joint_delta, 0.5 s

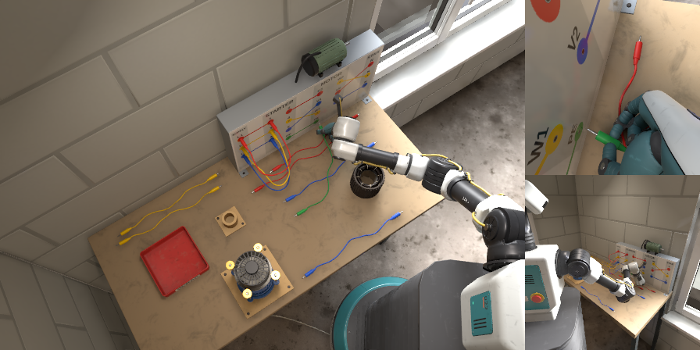R joints 11 43 76 21 -77 154, 443 -623 31, 70 -10 -71, -65 -49 -57, 1, tips 19 35 107, 19 56 108, 6 45 63, -10 43 56, -22 42 51. Torso joints 422. Base. Camera 486 140 1418, 10 -38 -92, -99 -14 -5

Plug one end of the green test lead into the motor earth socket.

R483504507498534480499t501506498i501494496m500500500r500500500l501500500 B500500500
